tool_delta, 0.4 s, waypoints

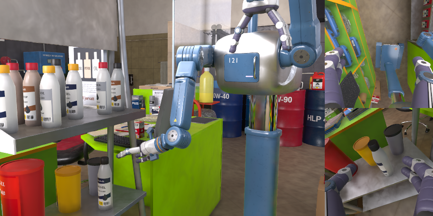R -127 332 1062, -78 43 44, 60 33 73, 87, tips 0 -53 146, 12 52 147, -12 52 147. L 258 -69 764, 0 100 0, -75 0 66, 126, tips 0 75 145, 12 -74 147, -12 -74 147. Camera 572, 0 13 99, 100 0 0

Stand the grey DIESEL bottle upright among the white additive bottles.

R466536552541519471501t500500500 L500500500500500500500
